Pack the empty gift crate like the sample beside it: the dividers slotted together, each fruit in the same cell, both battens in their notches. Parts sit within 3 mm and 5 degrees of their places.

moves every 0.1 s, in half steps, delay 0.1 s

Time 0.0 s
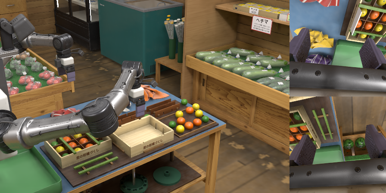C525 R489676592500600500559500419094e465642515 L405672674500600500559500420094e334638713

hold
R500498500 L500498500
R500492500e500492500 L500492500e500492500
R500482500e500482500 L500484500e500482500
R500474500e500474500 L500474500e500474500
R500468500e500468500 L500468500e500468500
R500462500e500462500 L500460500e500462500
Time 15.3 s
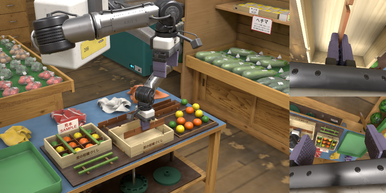C525 R518601517500600500460500409094e439566499 L502727641500600500441500581003e535648708

L500516500
L500518500
L500516500
L500510500
hold
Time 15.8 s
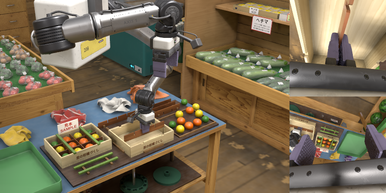C525 R518601517500600500460500409094e439566499 L502731641500600500441500581003e534650708

hold
hold
L500512500
L500524500
L498534499
L500538500
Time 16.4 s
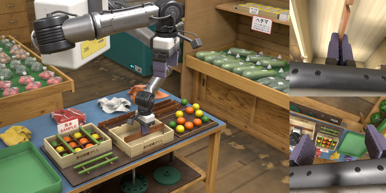C525 R518601517500600500460500409094e439566499 L502733641500600500441500581003e533651707

L500534500
L500524500
L499512502
hold
hold
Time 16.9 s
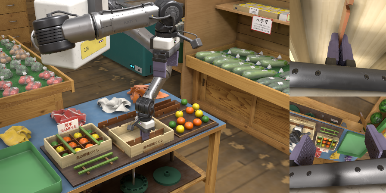C525 R518601517500600500460500409094e439566499 L502741641500600500441500581003e531654706

L500500500
L500500500500500500512
hold
hold
hold
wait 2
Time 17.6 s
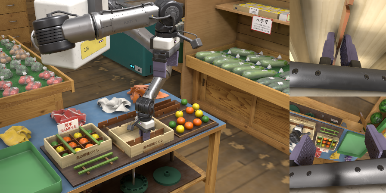C525 R518601517500600500460500409094e439566499 L502741641500600500441500581015e531654706

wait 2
L500484500
L500464500
L499438502
L494426508
L480438530e515472528
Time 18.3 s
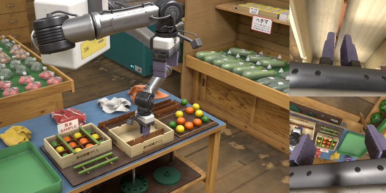C525 R518601517500600500460500409094e439566499 L502732641500600500441500581015e533652708

L461464554502500501511
L442490578
L428508596
L424514603
L424514603
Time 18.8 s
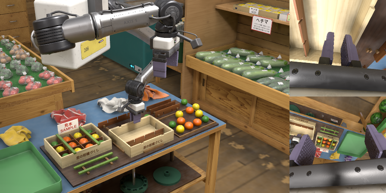C525 R518601517500600500460500409094e439567499 L488726660500600500441500581022e531649721

L424516603
L425518601
L435522590e459496558
L446524573e467496542
L463520550e476500528
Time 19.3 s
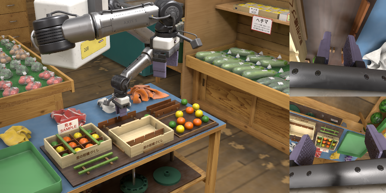C525 R518601517500600500460500409094e439566499 L469731686500600500441500581026e518650741

L476512533500500500500
L490506515
hold
hold
hold
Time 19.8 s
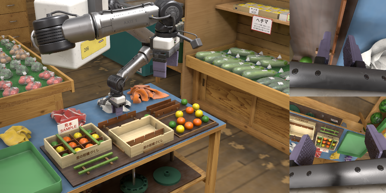C525 R518601517500600500460500409094e439566499 L465734692500600500441500581026e514650745

hold
L501514498
L500528500
L500536500
L500534500
L500528500
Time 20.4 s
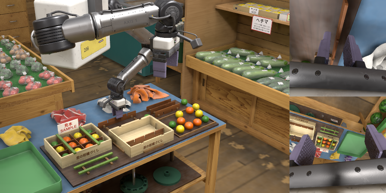C525 R518601517500600500460500409094e439566499 L465737692500600500441500581026e514652743

L500518500
L500508500
hold
hold
L499500502500500500474
hold
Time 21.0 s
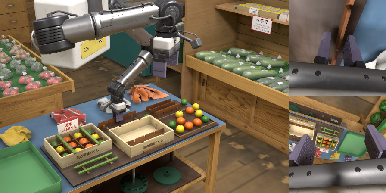C525 R518601517500600500460500409094e439566499 L465743692500600500441500581026e513654742

hold
hold
hold
hold
hold
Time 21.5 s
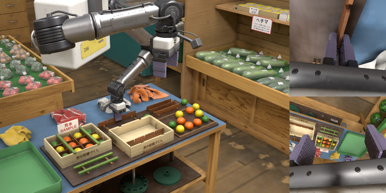C525 R518601517500600500460500409094e439566499 L465743692500600500441500581004e513654742

hold
hold
hold
L500484500
L500464500
L503442499
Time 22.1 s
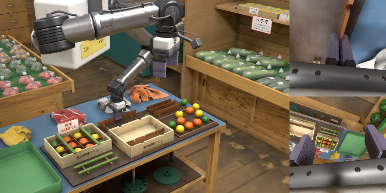C525 R518601517500600500460500409094e439566499 L465740692500600500441500581003e513653743

L505426494e514470516
L519430476e522476500
L534448452e530488482
L554476427e539500455
L568496409e546508434
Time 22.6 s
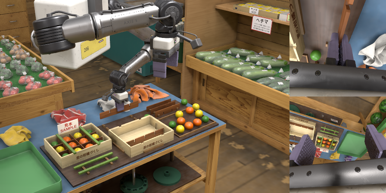C525 R518601517500600500460500409094e439567499 L470724685500600500441500581003e518647744

L575506399e547510423
L573508398e542506423
L565506410e534502430
L555504425e528500442
L538504448
